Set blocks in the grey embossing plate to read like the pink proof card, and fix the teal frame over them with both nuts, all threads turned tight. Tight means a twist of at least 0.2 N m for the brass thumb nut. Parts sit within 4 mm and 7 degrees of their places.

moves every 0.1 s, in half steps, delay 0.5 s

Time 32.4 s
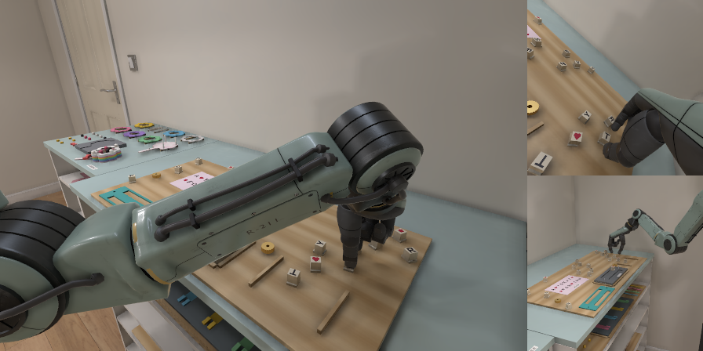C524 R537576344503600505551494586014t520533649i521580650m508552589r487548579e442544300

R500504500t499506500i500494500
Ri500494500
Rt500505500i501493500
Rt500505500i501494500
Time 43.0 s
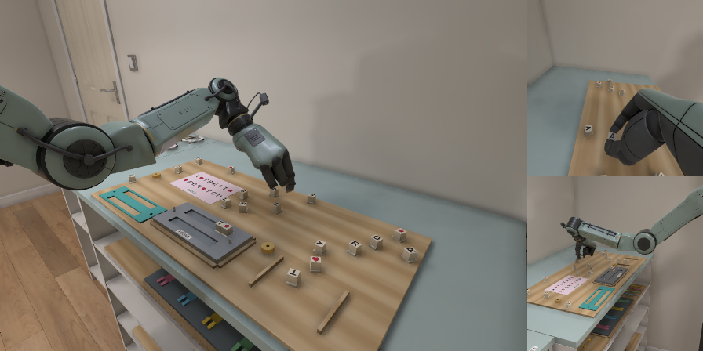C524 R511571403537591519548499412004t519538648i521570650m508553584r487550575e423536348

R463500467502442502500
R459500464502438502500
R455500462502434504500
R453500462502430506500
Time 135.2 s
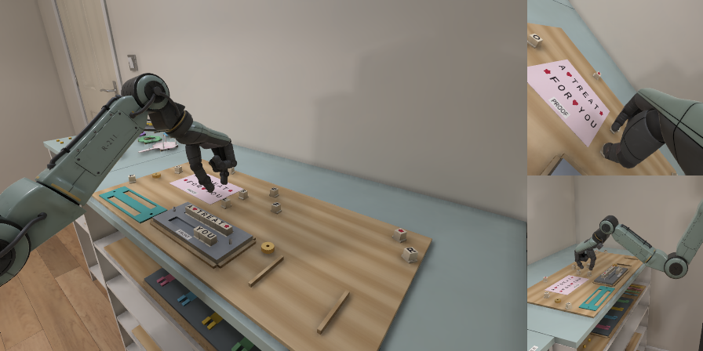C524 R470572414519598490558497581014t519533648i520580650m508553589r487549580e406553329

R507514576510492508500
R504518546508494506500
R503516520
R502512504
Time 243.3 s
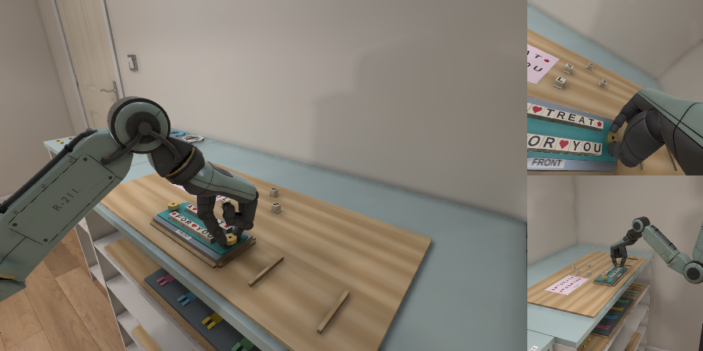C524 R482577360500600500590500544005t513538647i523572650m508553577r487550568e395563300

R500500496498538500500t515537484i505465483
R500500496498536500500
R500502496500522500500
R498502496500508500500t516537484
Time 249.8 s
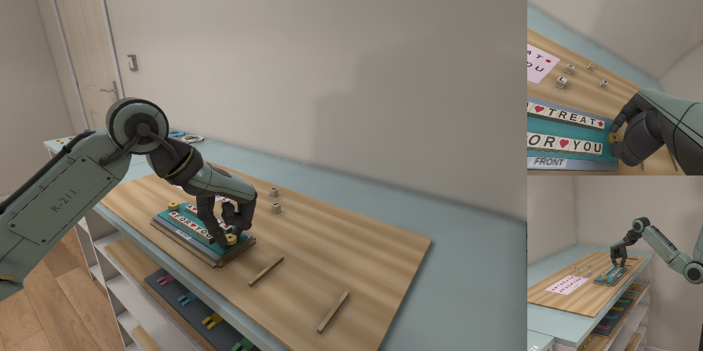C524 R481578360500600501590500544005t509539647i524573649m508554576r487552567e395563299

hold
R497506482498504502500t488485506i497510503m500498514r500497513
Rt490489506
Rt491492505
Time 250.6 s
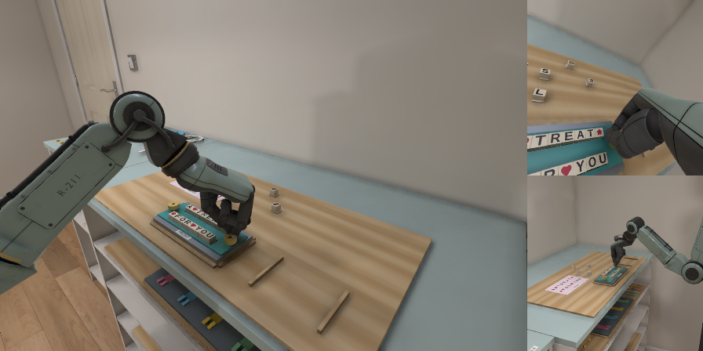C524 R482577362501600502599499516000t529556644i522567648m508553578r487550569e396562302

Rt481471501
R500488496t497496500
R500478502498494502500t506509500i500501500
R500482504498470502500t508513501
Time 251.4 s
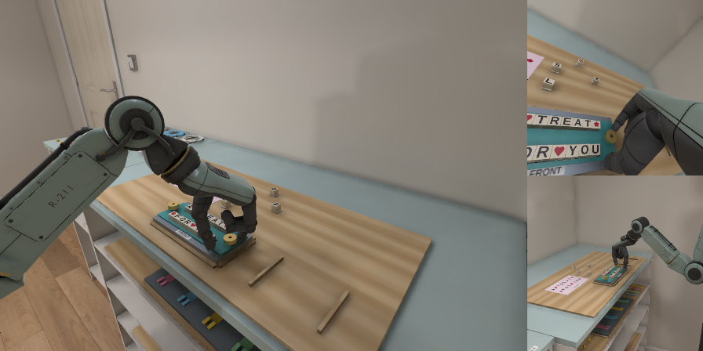C524 R482576359501600501595499533027t512520648i520580650m508553590r487549580e396562301

R502500502500436500500
R502500500502460500500
R500500498
hold
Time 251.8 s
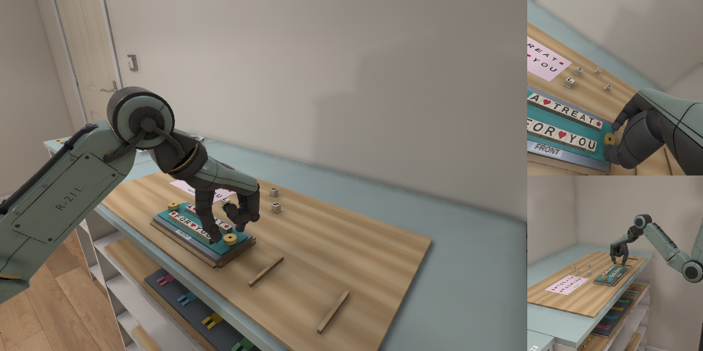C524 R481574359500600500573500568017t519531649i520581650m508553590r487549580e400562300

hold
R500510500
R502520500498500502500
R502520500
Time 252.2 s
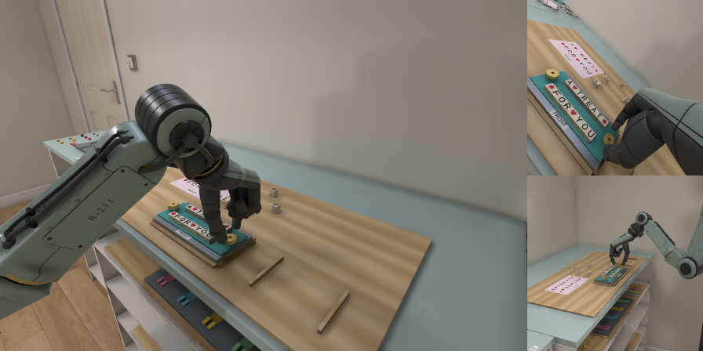C524 R482574360501600500542499591016t519531649i520581650m508553590r487549580e405561300

R500512500i500498500
R500506500t500504500i500495500
hold
R500504500500500500500t500504500i501494500
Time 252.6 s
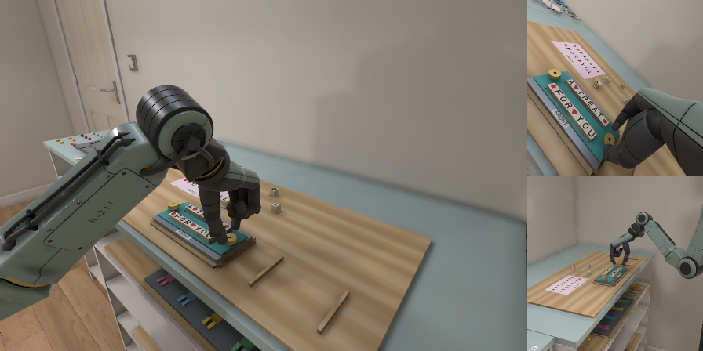C524 R482576359500600500542500591016t519531649i520581650m508553590r487549580e405561300

Rt500499500i501493500
Ri501493500
Ri501493500
Rt500501500i501496499
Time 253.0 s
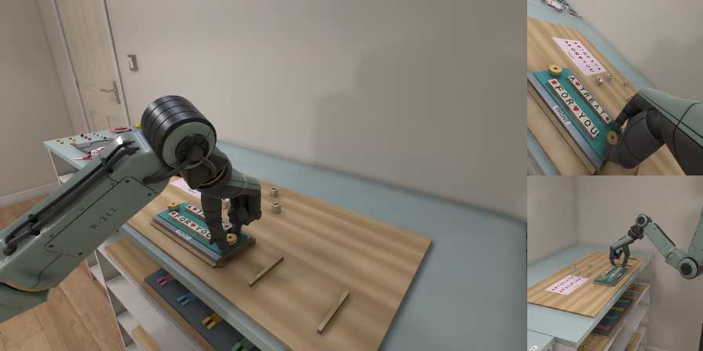C524 R482578360500600500542500591014t520533649i520579650m508553590r487549580e404561300

R498506498t501515496i503483494m500500498r500500498
Rt503530490i506470487m500499496r500500496
R498506498498504502500t505540484i508461480
R498504498498520502500t504538484m500500496r500500496
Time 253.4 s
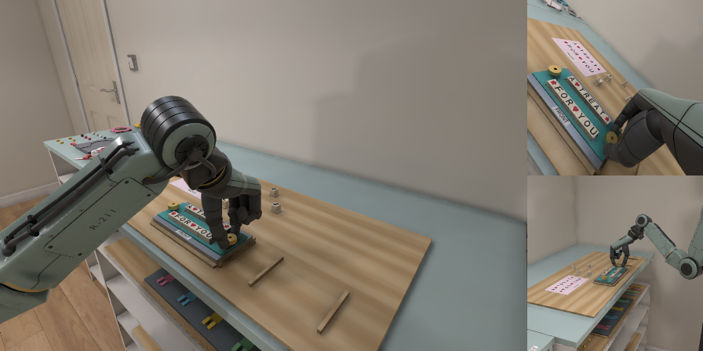C524 R482577360500600501542499591012t519533649i521574651m508553590r487549580e404561300

R498504498498536500500i508461480m500500496r500500497
R498504496500542500500m500500496r500500497
R500504496500544500500t508538485m500500496r500501497
R500504496498544500500
R500504496498546500500t512537485m500500496r500501497
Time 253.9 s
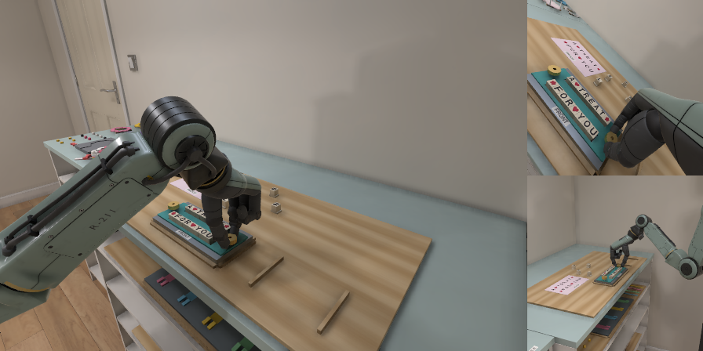C524 R482578360500600501545500589007t519535648i521572650m508552586r487549576e403561300

R500504496498546500500
R500504494500542500500t516537485i506463481m500500497r500501497
R500504492500528500500
Rt521536485m500501498r500501498
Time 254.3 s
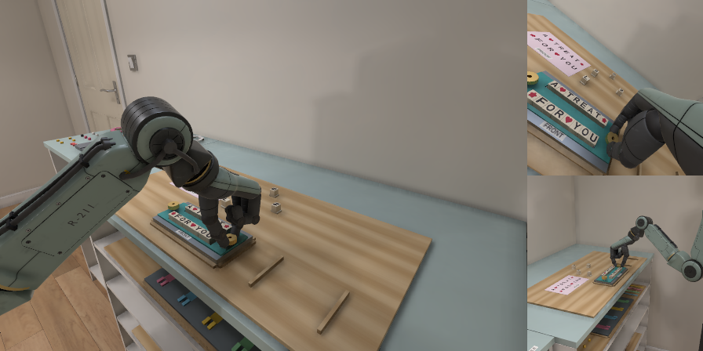C524 R482578360500600501571500571006t513537647i522571650m508553581r487549572e397562299

hold
Rt523537485m500501499r500501499
R500504492498506500500
R500504492498520500500t524537485
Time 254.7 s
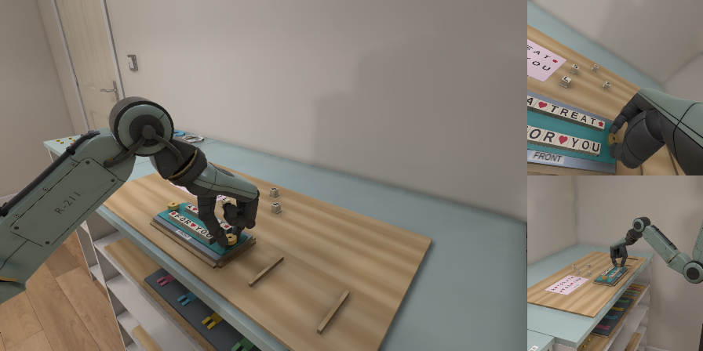C524 R482578360500600501589500546004t508538646i523570650m508553578r487550569e395563299

R500504492500534500500
R500504492500540500500t525537484
R500504492498538500500
R498504492498526500500t527538484
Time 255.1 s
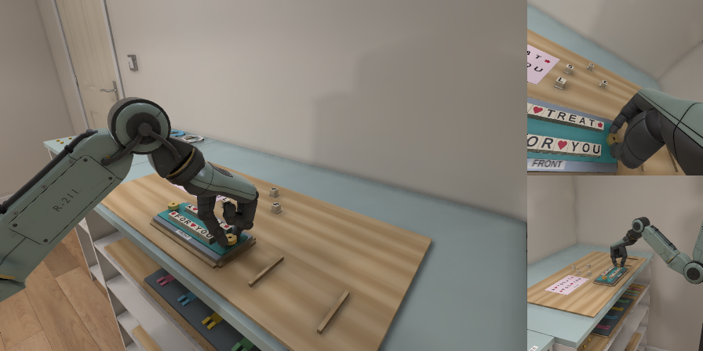C524 R482578360500600501590500544005t508538646i524570650m508554576r487552567e395563300

hold
hold
Rt506531487i505466482
R496516494498500502500t505530487
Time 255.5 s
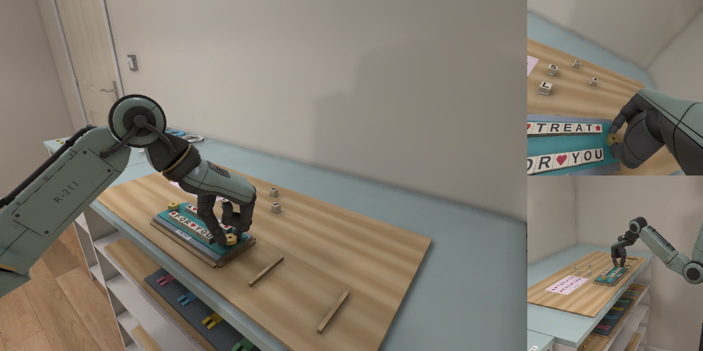C524 R482577360500600501598500521004t508538646i524570650m508554576r487552567e395562301

R496516494498484502500t504521492i503476489m500499503r500499503
R496516494498468504500t502502500i499498498m500499507r500497507
R498516494498476504500t501489502i497514501m500499511r500498508
R498514494t500487502i497516501m500500509r500499507
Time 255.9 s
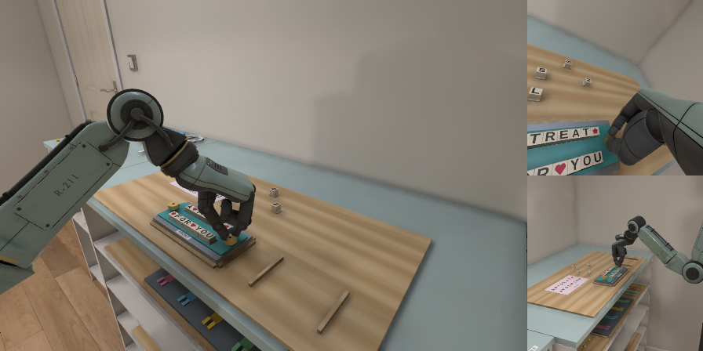C524 R482576360501600501599499517000t519544646i524565649m508554576r487552567e396562302

R498502496t499485502i497518501m500500506r500499506
R498488498t498488503i498509501
R496476502500498500500t499496502i500498501m499500502
R490474506500496498500t500504500i501494500
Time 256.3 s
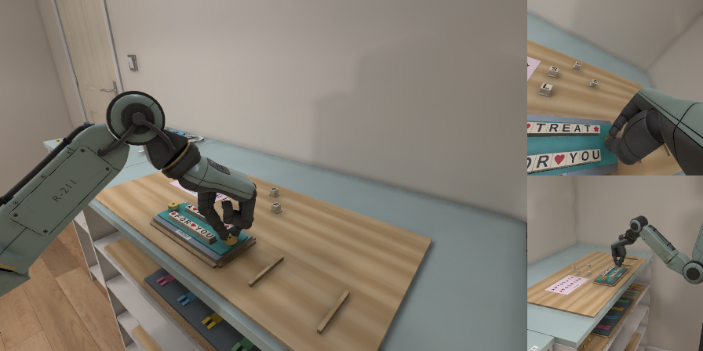C524 R482576360500600501595499532000t520543647i522567648m508552583r487549574e396562301

R475480521500490500500
R458486538500482500500t500504499
R438492556498472500500t500502500i500499500
R421498569500466500500
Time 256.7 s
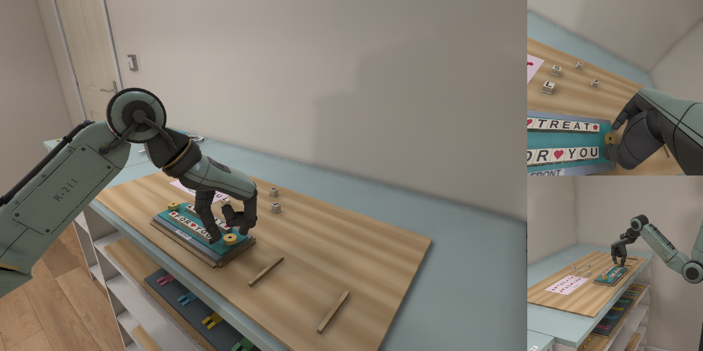C524 R482574360500600500594500533018t519530649i520582650m508552589r487548579e397562301

R413500577500464500500
R413500577500462502500
R421502569502464502500
R434508559502470502500
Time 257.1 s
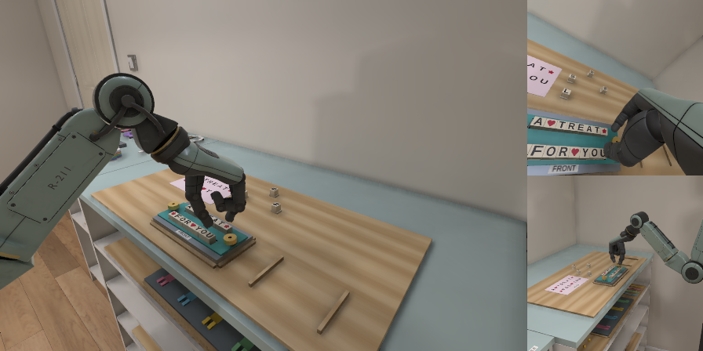C524 R473570368500600500589500545011t519535649i521577650m508552589r487548579e395562302

R454518540502480502500
R475524521502490502500
R490524510
R496518502
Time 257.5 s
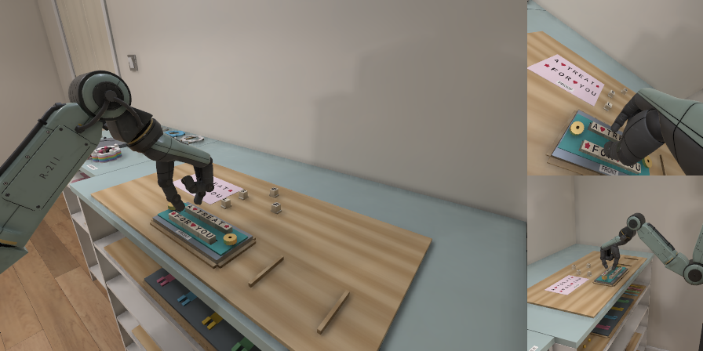C524 R454570384501600500573500568010t519536649i521577650m508552589r487548579e392562304

R500510500500498500500
hold
hold
hold
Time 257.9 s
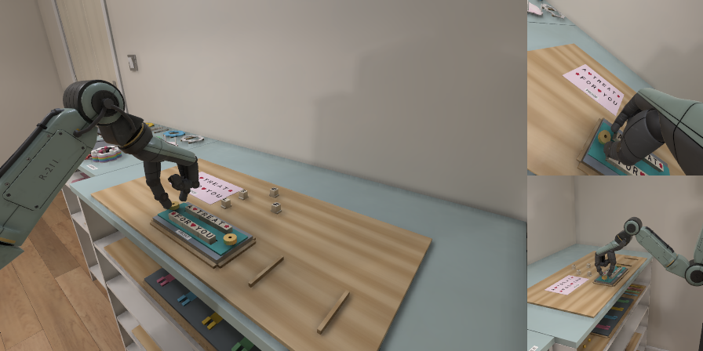C524 R447575390500600500566500575010t519536649i521577650m508552589r487548579e391563303

hold
R500500502
R506500506
R512500510
R499500514
R483500517t501505499
R479500525
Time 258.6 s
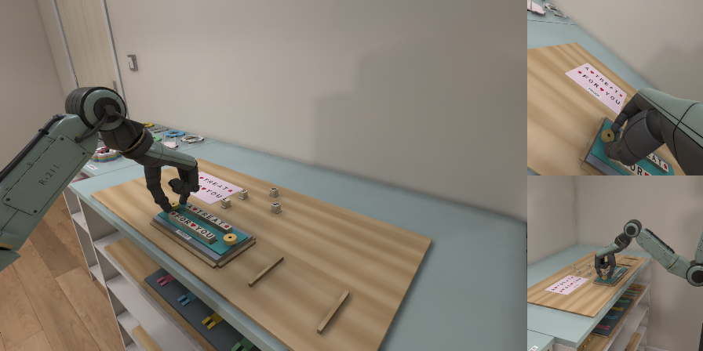C524 R447576390500600500565500576010t519535649i521577650m507552589r487548579e390563303

R481500525t505508498
R474502501t504510498
R471502473t503509498
R491500470t500501500
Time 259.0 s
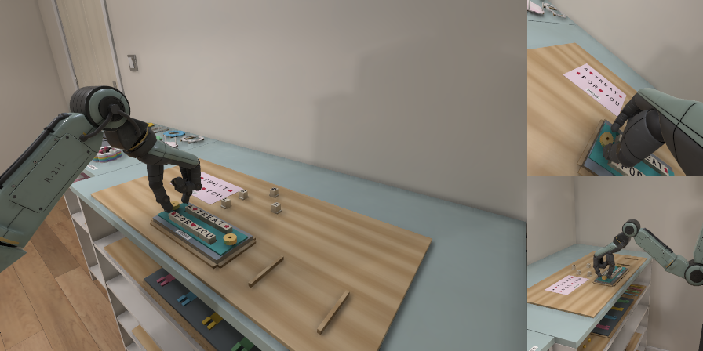C524 R447576392500600500566500576015t516530650i521577650m507552589r487548579e391562304

R517500481t499498501
R527502483t498497501
R527502479
R526502493i499494499
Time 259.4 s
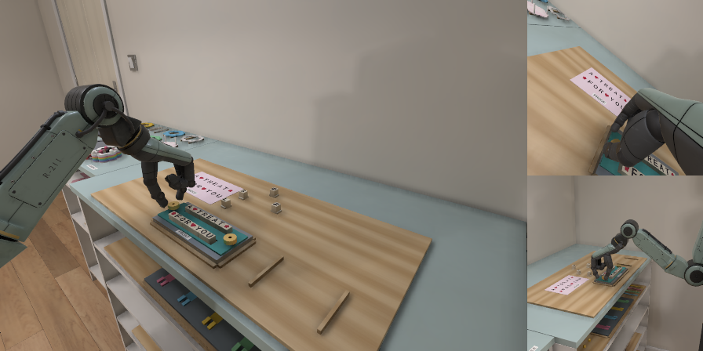C524 R443576395500600500566500576009t520536648i521577650m507552589r487548579e390562305

R524502513t500499500
R505500524i500495499
R485500525i500499500
R479500527i500501500
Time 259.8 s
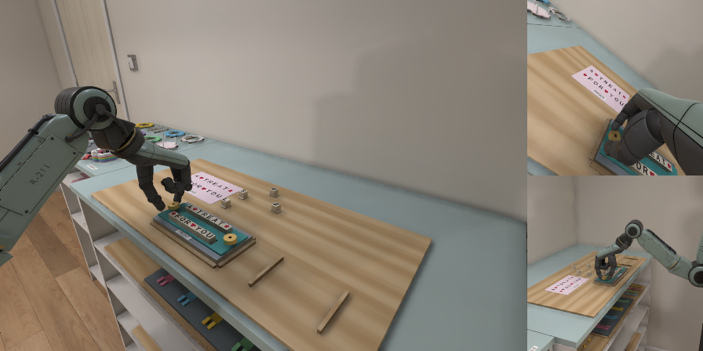C524 R444576390500600500565500576011t520537649i521581651m507553590r487548579e389563301

R481500525t505507499
R476502501t505509499
R471502473t503508499
R489500470t500502500
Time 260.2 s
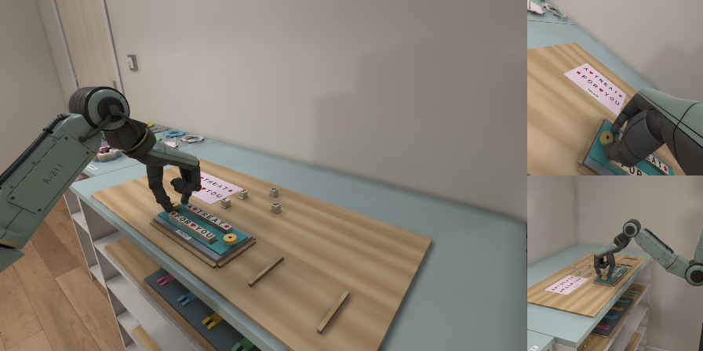C524 R447576392500600500565500576014t516531649i521575650m507553590r487548579e391562304

R517498481t499499500
R529500481t498498500
R529502479t499498500
R526502495i499494499
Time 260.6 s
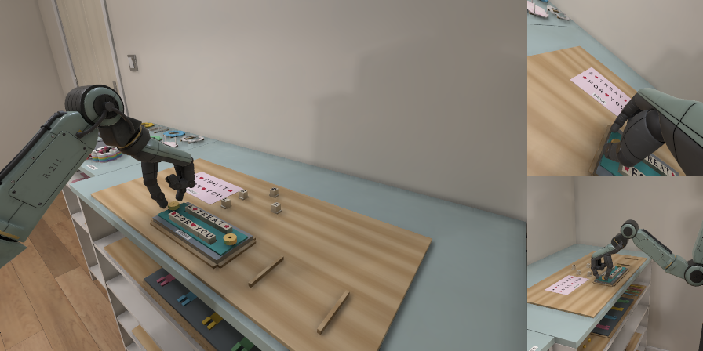C524 R442576394500600500566500576009t521537649i521576650m507553590r487548579e389563302

R523500515i500493499
R505500524
R485500523i500499500
R479500527t503505499i500501500
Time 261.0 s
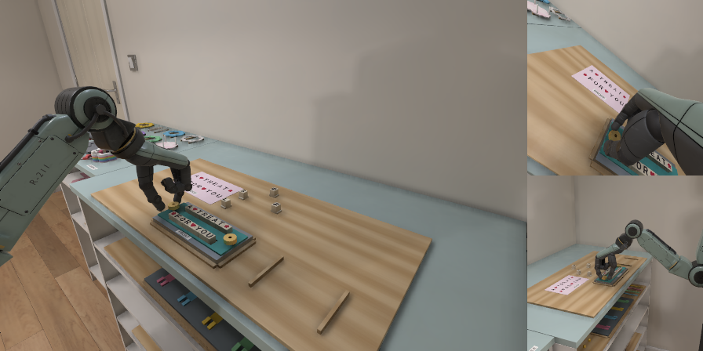C524 R444576390500600500565500576012t520536648i521582651m507553590r487548579e389563301

R481500525t504507499
R476502501t504509499
R471502473t503508499
R489500470t501502500
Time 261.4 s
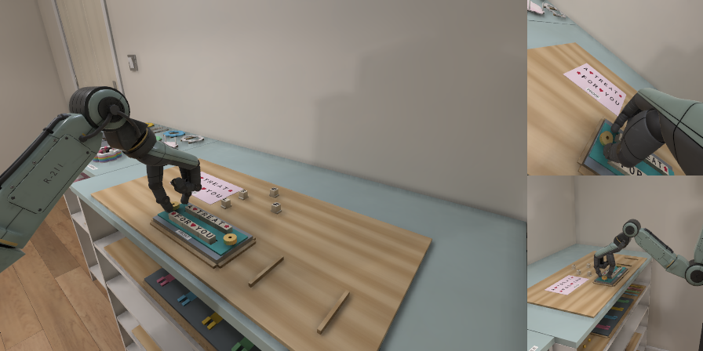C524 R447576392500600500565500576014t516530649i521575650m507553590r487548579e391562304

R517498481t499499500
R529500481t498498501i499500500
R529502479t499498500i499497499
R526502495i499494499
